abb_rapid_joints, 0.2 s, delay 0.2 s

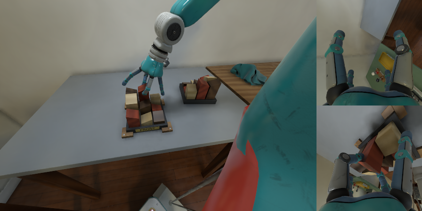R joints 72 72 -104 114 70 -29 -78, 423 -273 113, 25 33 -91, -80 60 0, 36, tips 0 -24 122, 85 0 118, 0 24 122, -76 0 121. L joints -13 42 62 139 -73 94 -132, 264 404 393, 65 -55 -52, -75 -55 -36, 126, tips 0 73 123, 73 0 123, 0 -73 123, -73 0 123. Torso joints 513. Base. Head -46 43. Camera 134 -59 352, 51 -52 -68, -72 -70 0
T_ROB_R: MoveAbsJ [71.6,71.9,-103.7,113.6,69.7,-29.0,-77.8], vmax, fine, tool0;
T_ROB_R: g_MoveTo 35.6;
T_ROB_R: Set_thumb [0.0,-24.5,122.3];
T_ROB_R: Set_index [84.7,0.0,117.7];
T_ROB_R: Set_middle [0.0,24.5,122.3];
T_ROB_R: Set_ring [-75.7,0.0,121.5];
T_ROB_L: MoveAbsJ [-13.0,41.9,61.9,139.5,-73.2,94.4,-132.2], vmax, fine, tool0;
T_ROB_L: g_MoveTo 126.1;
T_ROB_L: Set_thumb [0.0,72.7,123.1];
T_ROB_L: Set_index [72.8,0.0,123.1];
T_ROB_L: Set_middle [0.0,-72.8,123.1];
T_ROB_L: Set_ring [-72.8,0.0,123.1];
Set_torso [513.1];
Set_base [0.0,0.0,0.0];
Set_head [-45.8,42.9];

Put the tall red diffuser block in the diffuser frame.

T_ROB_R: MoveAbsJ [70.4,70.9,-103.7,112.3,68.5,-28.3,-77.4], vmax, fine, tool0;
T_ROB_R: g_MoveTo 21.0;
T_ROB_R: Set_thumb [0.0,-3.7,111.4];
T_ROB_R: Set_index [84.7,0.0,117.9];
T_ROB_R: Set_middle [0.0,-7.5,104.2];
T_ROB_R: Set_ring [-75.3,0.0,121.6];
Set_base [0.0,-0.1,0.0];
